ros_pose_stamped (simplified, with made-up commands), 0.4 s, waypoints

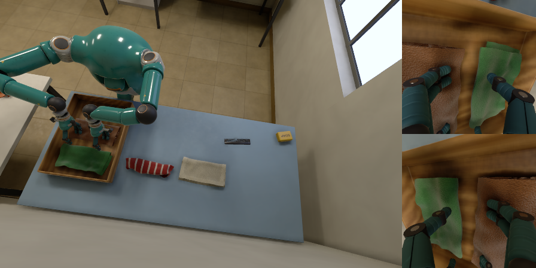R 469 -170 56, 37 0 -93, -93 -2 -37, 65, tips 0 -42 146, 12 41 147, -12 41 147. L 478 -4 57, 38 0 -93, 93 0 38, 66, tips 0 43 146, 12 -41 146, -12 -41 146. Base. Camera 766 506 1117, -38 4 -92, -13 99 10
right_pose: {position: {x: 0.4685, y: -0.1701, z: 0.0557}, orientation: {x: -0.700, y: 0.689, z: -0.132, w: 0.132}}
right_gripper: {position: 0.0655}
right_thumb: {thumb_x: 0.0000, thumb_y: -0.0419, thumb_z: 0.1457}
right_index: {index_x: 0.0115, index_y: 0.0408, index_z: 0.1468}
right_middle: {middle_x: -0.0115, middle_y: 0.0406, middle_z: 0.1467}
left_pose: {position: {x: 0.4782, y: -0.0042, z: 0.0570}, orientation: {x: 0.694, y: 0.694, z: 0.135, w: 0.136}}
left_gripper: {position: 0.0661}
left_thumb: {thumb_x: 0.0000, thumb_y: 0.0425, thumb_z: 0.1458}
left_index: {index_x: 0.0115, index_y: -0.0408, index_z: 0.1464}
left_middle: {middle_x: -0.0115, middle_y: -0.0406, middle_z: 0.1463}
base: {forward: 0.0000, left: 0.0000, turn_left: 0.000}

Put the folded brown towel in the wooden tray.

right_pose: {position: {x: 0.4705, y: -0.1708, z: 0.0449}, orientation: {x: -0.700, y: 0.689, z: -0.133, w: 0.131}}
right_gripper: {position: 0.0657}
right_thumb: {thumb_x: 0.0000, thumb_y: -0.0421, thumb_z: 0.1457}
right_index: {index_x: 0.0115, index_y: 0.0402, index_z: 0.1469}
right_middle: {middle_x: -0.0115, middle_y: 0.0415, middle_z: 0.1467}
left_pose: {position: {x: 0.4799, y: -0.0044, z: 0.0466}, orientation: {x: 0.694, y: 0.695, z: 0.135, w: 0.135}}
left_gripper: {position: 0.0659}
left_thumb: {thumb_x: 0.0000, thumb_y: 0.0429, thumb_z: 0.1458}
left_index: {index_x: 0.0115, index_y: -0.0411, index_z: 0.1464}
left_middle: {middle_x: -0.0115, middle_y: -0.0413, middle_z: 0.1469}
